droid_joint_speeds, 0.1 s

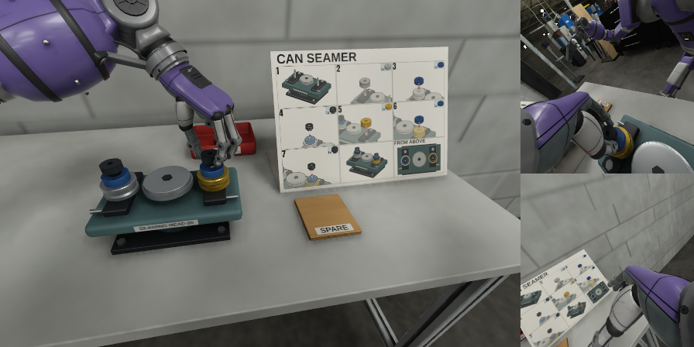R joints 52 68 23 121 -94 74 -106, 496 -299 227, 33 76 -56, 91 -42 -4, 96, tips 15 -12 123, 21 106 124, 4 106 125, -13 107 122. L joints 135 56 -83 88 127 -86 -57, 506 204 138, 0 0 -100, 7 100 0, 24, tips 16 -27 124, 24 -66 125, 6 -66 125, -10 -44 55. Torso joints 298. Base. Camera 204 25 345, 78 23 -59, 28 -96 0

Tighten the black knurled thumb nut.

[0.01, 0.00, -0.01, 0.00, 0.00, -0.01, 0.00, 0.00, 0.000, 0.000, 0.000, 0.000, 0.000, 0.000, 0.000, 0.000, 0.000, 0.000, 0.000, 0.000, 0.03, 0.24, -0.01, 0.36, -0.27, 0.46, 0.80, 0.88, 0.009, 0.052, 0.010, 0.010, -0.039, 0.010, 0.000, -0.030, 0.010, 0.000, 0.000, 0.000, 0.000, 0.000, 0.000, 0.00]
